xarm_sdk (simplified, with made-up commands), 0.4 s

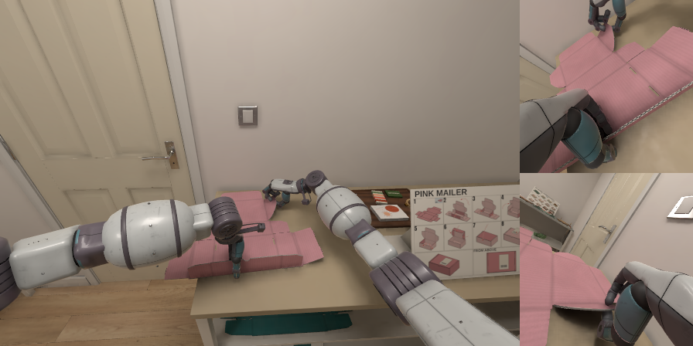R 964 -167 831, 24 34 -91, 55 73 41, 1, tips 24 38 132, 29 65 129, 8 54 88. L 649 8 822, -38 2 -93, -93 2 38, 22, tips 22 -28 153, 29 -68 152, 6 -72 151. Base. Camera 207 -12 1456, 85 -11 -52, -13 -99 0
right.set_servo_cartesian([964.2, -166.8, 830.8, 155.7, -0.6, 143.5])
right.set_gripper_position(6)
right.move_thumb(24.3, 38.2, 132.0)
right.move_index(28.7, 65.0, 128.9)
right.move_middle(8.3, 53.8, 88.0)
left.set_servo_cartesian([648.5, 7.8, 822.4, 157.8, 0.6, -91.5])
left.set_gripper_position(154)
left.move_thumb(21.9, -28.3, 153.2)
left.move_index(29.5, -68.5, 151.5)
left.move_middle(5.9, -72.0, 151.0)
base.move(0.0, 0.0, 0.0)

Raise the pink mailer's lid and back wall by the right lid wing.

right.set_servo_cartesian([964.5, -162.7, 831.6, 154.8, -0.7, 143.5])
right.set_gripper_position(46)
right.move_thumb(24.3, 39.7, 133.6)
right.move_index(26.0, 78.2, 135.2)
right.move_middle(8.4, 54.4, 92.9)
left.set_servo_cartesian([644.6, 8.3, 809.0, 156.5, 0.6, -91.7])
left.set_gripper_position(199)
left.move_thumb(21.8, -30.0, 152.9)
left.move_index(29.6, -76.5, 154.4)
left.move_middle(5.8, -79.0, 154.8)
base.move(0.1, 0.2, 0.0)
